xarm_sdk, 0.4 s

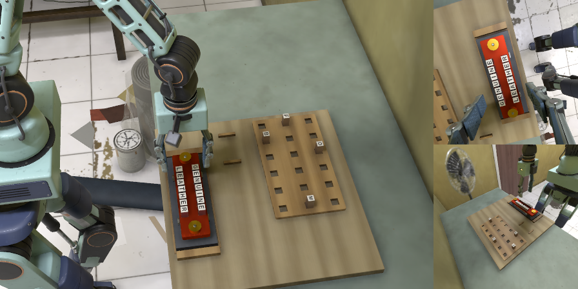R 364 -71 173, 0 0 -100, -100 1 0, 74. Base. Camera 324 -823 1162, 9 62 -78, 99 -15 0
arm.set_servo_cartesian([364.2, -70.5, 173.0, -179.9, -0.2, -90.5])
arm.set_gripper_position(457)
base.move(0.0, 0.0, 0.0)

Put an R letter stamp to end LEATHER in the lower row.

arm.set_servo_cartesian([369.5, -48.1, 178.0, -179.8, 0.0, -90.5])
arm.set_gripper_position(847)
base.move(-0.1, 0.0, 0.0)
